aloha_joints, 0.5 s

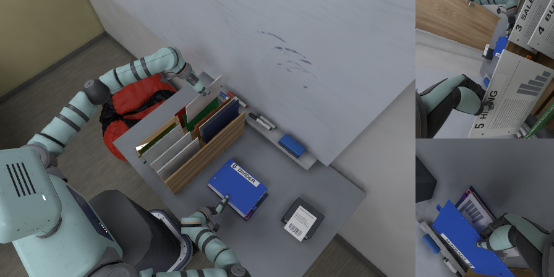R joints 66 55 -106 119 14 -86 -42, 481 -200 828, 99 10 5, 6 -8 -100, 0, tips 13 36 105, 17 44 105, 5 44 106. L joints 88 42 -59 51 129 -74 -56, 683 132 1047, 40 -1 -92, 1 100 0, 0, tips 13 -34 104, 17 -46 105, 3 -46 105. Torso joints 250. Base. Camera 308 -381 1872, 26 37 -89, 73 -68 -8
[1.527, 0.727, -1.035, 0.894, 2.259, -1.299, -0.974, 0.00, 0.013, -0.034, 0.104, 0.017, -0.046, 0.105, 0.003, -0.046, 0.105, 1.145, 0.963, -1.849, 2.071, 0.246, -1.502, -0.739, 0.00, 0.013, 0.036, 0.105, 0.017, 0.044, 0.105, 0.005, 0.044, 0.106, 0.250, 0.000, 0.000, 0.000]

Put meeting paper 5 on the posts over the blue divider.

[1.624, 0.729, -1.020, 0.843, 2.307, -1.413, -0.910, 0.00, 0.015, -0.052, 0.097, 0.017, -0.035, 0.101, 0.004, -0.041, 0.102, 1.153, 0.947, -1.870, 2.056, 0.244, -1.505, -0.718, 0.00, 0.016, 0.068, 0.087, 0.016, 0.026, 0.095, 0.004, 0.031, 0.099, 0.251, 0.000, 0.000, 0.000]
